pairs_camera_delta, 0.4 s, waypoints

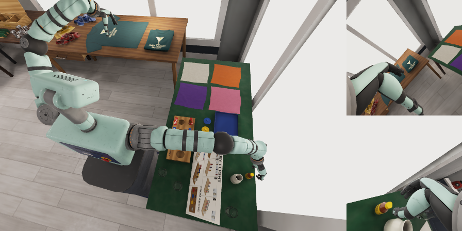R 478 323 900, 5 48 88, 38 80 -46, 35, tips 12 15 105, 18 63 105, 3 63 105. L -321 -453 812, 6 48 87, -24 86 -45, 81, tips 13 10 103, 18 -89 104, 3 -90 105. Base. Camera 1129, -6 -48 -87

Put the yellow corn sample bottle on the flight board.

R: position x=+6 y=+34 z=+47 rotation rx=-0.2 ry=-0.2 rz=-1.0 grip=+1 thumb thumb_x=+0 thumb_y=-1 thumb_z=+0 index index_x=+0 index_y=+0 index_z=+0 middle middle_x=+0 middle_y=+0 middle_z=+0 | L: position x=+0 y=-1 z=+1
